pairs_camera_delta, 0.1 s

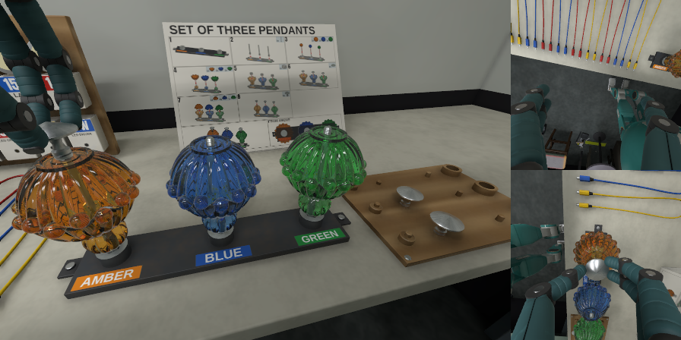R -173 -38 172, 0 85 53, -36 -49 79, 27, tips 0 -22 145, 12 20 146, -12 23 147. L -424 -50 -16, 0 85 53, 93 -20 31, 126, tips 0 75 145, 12 -74 147, -12 -74 147. Base. Head -18 32. Camera 242, 0 -85 -53

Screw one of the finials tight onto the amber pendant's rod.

R: position x=+0 y=+0 z=+0 rotation rx=+0.2 ry=+13.7 rz=+8.3 grip=-16 thumb thumb_x=+0 thumb_y=+19 thumb_z=-7 index index_x=+0 index_y=-15 index_z=-4 middle middle_x=+0 middle_y=-16 middle_z=-5 | L: position x=+0 y=+0 z=+0 | base forward=+0 left=+0 turn_left=+0.0
